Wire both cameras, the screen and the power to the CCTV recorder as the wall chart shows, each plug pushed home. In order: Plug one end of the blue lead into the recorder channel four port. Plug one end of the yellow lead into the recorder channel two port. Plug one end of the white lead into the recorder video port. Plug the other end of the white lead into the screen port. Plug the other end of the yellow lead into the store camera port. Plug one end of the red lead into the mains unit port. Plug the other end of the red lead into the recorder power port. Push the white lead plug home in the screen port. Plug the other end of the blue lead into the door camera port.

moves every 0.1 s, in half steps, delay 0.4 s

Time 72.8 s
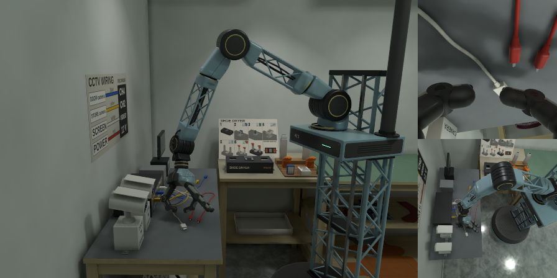C512 R472642557503590457598489484027t500474658i530623658m500524660r470625657e523476581

R507490485497474499500
R504494492
R502498496500498500500
hold
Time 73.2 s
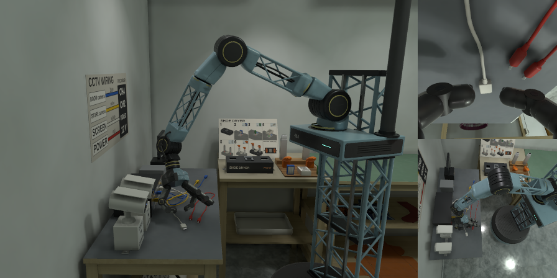C512 R474641555523589460595489529027t500474658i530623658m500524660r470625657e521482577

hold
R501504497
R503508493500502500500
R505522482
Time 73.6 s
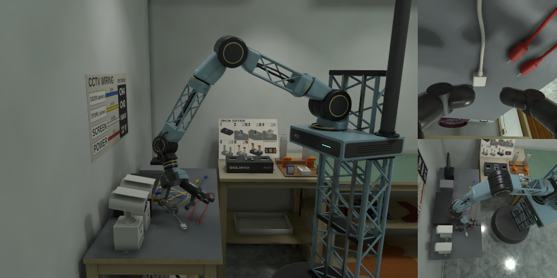C512 R475639554528588462591489540027t500474658i530623658m500524660r470625657e521482576

R508536473503504501500
R507542471503504501500
R504538478501504502500
R505532489
